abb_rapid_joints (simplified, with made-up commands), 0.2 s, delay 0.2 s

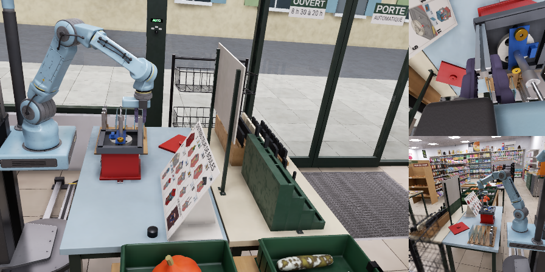R joints 31 24 0 90 -22 77 40, 500 -262 1077, 0 -1 -100, -100 3 0, 17. Torso joints 502. Base. Camera 433 -1578 1625, 22 88 -42, 98 -20 9
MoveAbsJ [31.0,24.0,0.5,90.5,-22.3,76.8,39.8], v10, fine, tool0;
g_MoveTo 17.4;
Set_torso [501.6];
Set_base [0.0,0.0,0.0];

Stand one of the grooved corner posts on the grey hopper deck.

MoveAbsJ [31.0,24.4,0.4,91.4,-21.7,75.2,40.3], v30, fine, tool0;
g_MoveTo 0.0;
Set_base [0.0,-0.1,0.0];
